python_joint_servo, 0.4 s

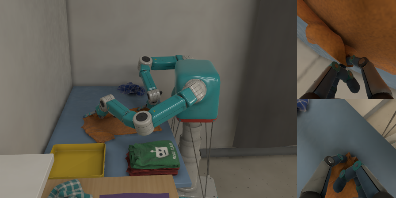R joints 102 3 -97 98 103 -105 8, 278 -52 34, 7 -67 -74, -25 71 -66, 2, tips 0 -7 123, -17 0 79, 0 8 122, -98 0 106. L joints 56 45 -48 89 77 -51 -13, 597 129 54, 40 -60 -69, -39 57 -72, 1, tips 0 5 121, -17 0 79, 0 -9 123, -98 0 106. Torso joints 353. Base. Camera 205 1585 786, 6 -92 -38, -100 -8 4
right.servo_j([1.780, 0.052, -1.686, 1.717, 1.793, -1.825, 0.135])
right.gripper.move(0.002)
right.move_thumb(0.000, -0.007, 0.123)
right.move_index(-0.017, 0.000, 0.079)
right.move_middle(0.000, 0.008, 0.122)
right.move_ring(-0.098, 0.000, 0.106)
left.servo_j([0.980, 0.794, -0.830, 1.548, 1.350, -0.885, -0.224])
left.gripper.move(0.001)
left.move_thumb(0.000, 0.005, 0.121)
left.move_index(-0.017, 0.000, 0.079)
left.move_middle(0.000, -0.009, 0.123)
left.move_ring(-0.098, 0.000, 0.106)
torso.move(0.353)
base.move(0.000, 0.000, 0.000)

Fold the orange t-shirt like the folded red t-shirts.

right.servo_j([1.745, 0.004, -1.695, 1.654, 1.780, -1.880, 0.120])
right.gripper.move(0.000)
right.move_thumb(0.000, 0.000, 0.118)
right.move_index(-0.017, 0.000, 0.080)
right.move_middle(0.000, 0.001, 0.119)
left.servo_j([0.916, 0.790, -0.811, 1.512, 1.410, -0.849, -0.276])
left.gripper.move(0.000)
left.move_thumb(0.000, 0.000, 0.118)
left.move_middle(0.000, -0.001, 0.119)
torso.move(0.354)
